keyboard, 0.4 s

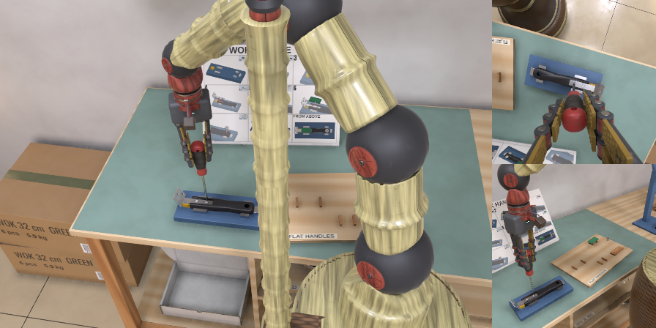R -168 865 928, 0 100 0, -99 0 -12, 31. Camera 1080, -4 70 72, 100 6 0

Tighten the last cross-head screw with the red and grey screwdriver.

> q47 x31
